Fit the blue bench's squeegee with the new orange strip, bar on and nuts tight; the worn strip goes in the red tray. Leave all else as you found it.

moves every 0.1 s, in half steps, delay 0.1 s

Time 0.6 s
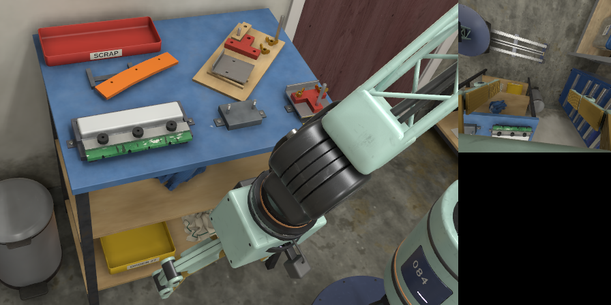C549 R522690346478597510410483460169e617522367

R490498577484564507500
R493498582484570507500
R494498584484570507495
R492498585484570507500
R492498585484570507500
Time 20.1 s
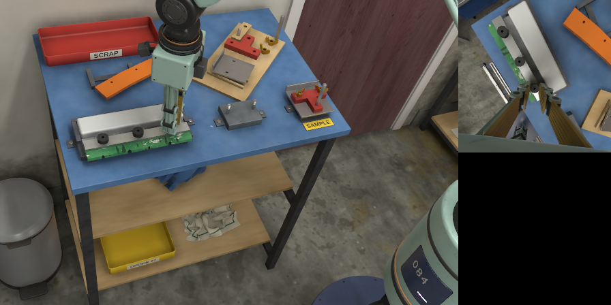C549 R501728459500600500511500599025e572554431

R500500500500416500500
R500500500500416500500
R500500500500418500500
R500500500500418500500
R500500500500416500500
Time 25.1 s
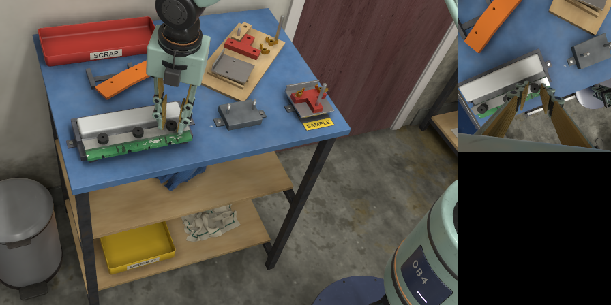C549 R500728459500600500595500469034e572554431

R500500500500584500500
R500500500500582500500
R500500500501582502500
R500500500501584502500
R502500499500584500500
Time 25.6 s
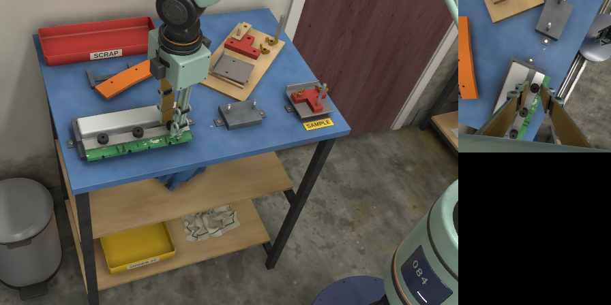C549 R500728459500600500547500412034e573554431

R500502500500580500500
R500502500500572500500
R500500500500560500485
R500498500500540500500
R500500500500520500500
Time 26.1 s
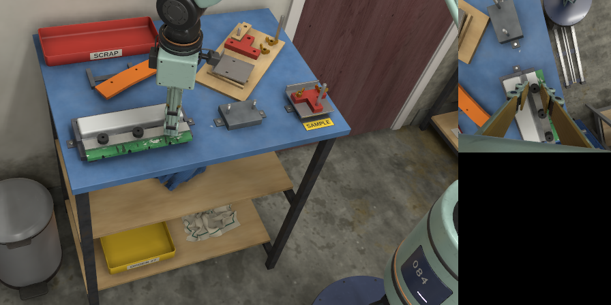C549 R501728459500600500489500401026e572554431

hold
R500500500
R500500500500500500493
hold
R500500500500500500504
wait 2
R500500500500492500500
R500500500500482500500
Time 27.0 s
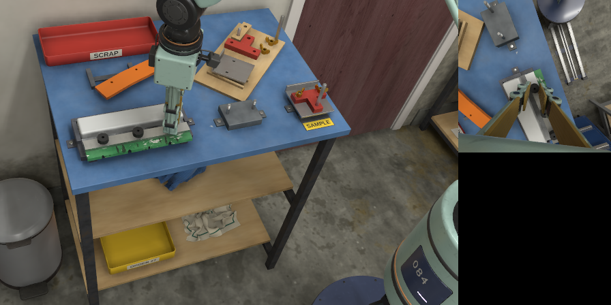C549 R501728459500600500488500401025e572554431

R500500500500462500500
R500500500500442500500
R500500500500428500500
R500500500500420500500
R500500500500418500500
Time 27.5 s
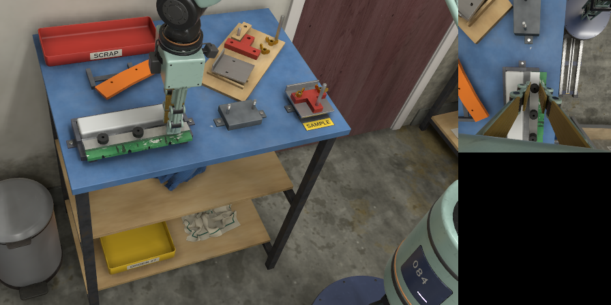C549 R501728459500600500541500409025e572554431

R500500500500416500500
R500500500500416500500
R500500500500418500500
R500500500500418500500
R500500500500416500500
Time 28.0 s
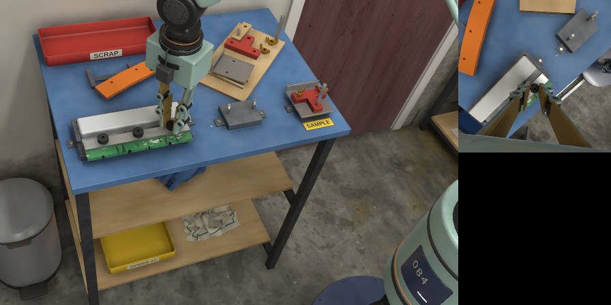C549 R501728459500600500593500462025e573554431

R499500498500416500500
R499500498500416500500
R500500500500416500500
R500500500500416500500
R500500500502418499500
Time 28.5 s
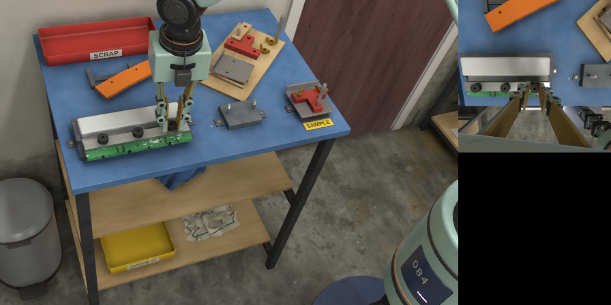C549 R500728459500600500593500538025e572554431

R500500500500418500500
R500500500500416500500
R500500500502416499500
R500500500502416499500
R500500500500416500500
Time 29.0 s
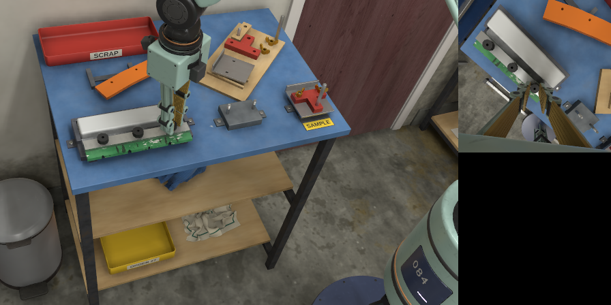C549 R500728459500600500540500591025e572554431

R500500500502416499500
R500500500502418499500
R500500500500418500500
R500500500500416500500
R500500500502416499500
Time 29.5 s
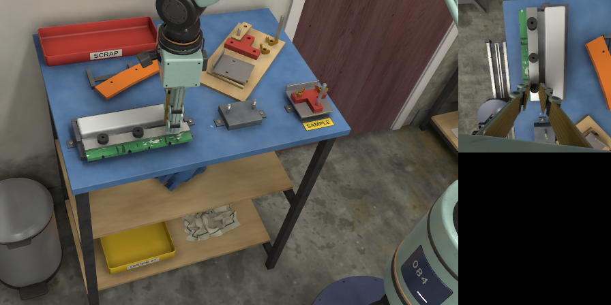C549 R500728459500600500466500594025e572554431

R500500500500416500500
R500500500500416500500
R500500500501416502500
R500500500500418500500
R500500500500418500500
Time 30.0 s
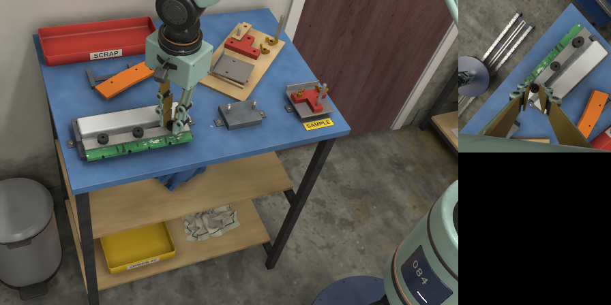C549 R501728459501600500410501543025e572554431

R500500500501416502500
R500500500500416500500
R500500500500416500500
R500500500500418500500
R500500500500418500500
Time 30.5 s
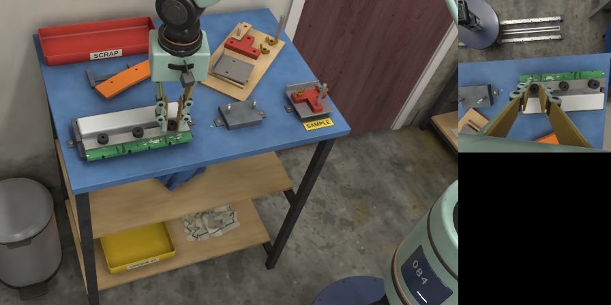C549 R501728459500600500405500469025e572554431

R500500500500418500500
R500500500500424500500
R500500500500436500510
R500500500500458500509
R500500500500478500500
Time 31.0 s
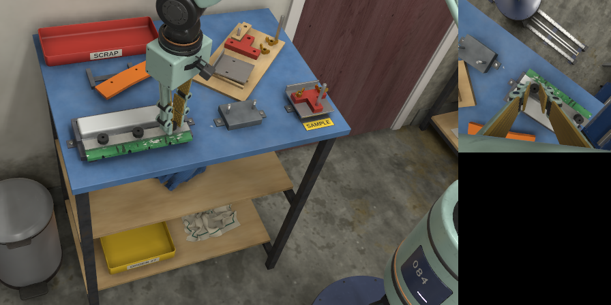C549 R501728459500600500440500420035e572554431

R500500500500500500500
R500500500500520500500
R500500500500542500500
R500500500500560500500
R500500500500574500500
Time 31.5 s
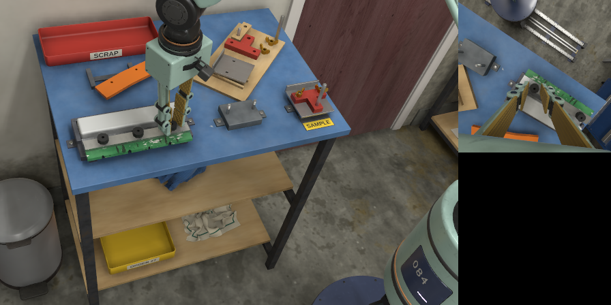C549 R501728459500600500423500436034e572554431

R500500500500582500500
R500500500500584500500
R500500500500584500500
R500500500500584500500
R500500500500584500500
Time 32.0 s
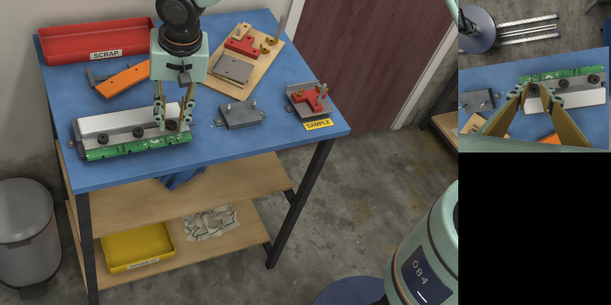C549 R501728459500600500400500507034e572554431

R500500500500582500500
R500500500500582500500
R500500500500584500500
R500500500500584500500
R500500500500584500500
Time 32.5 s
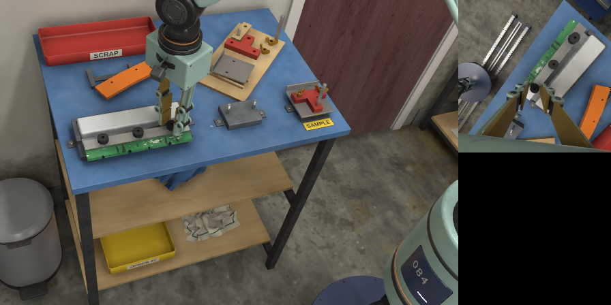C549 R501728459500600500433500575034e572554431

R500500500500584500500
R500500500500582500500
R500500500500582500500
R500500500500584500500
R500500500500584500500
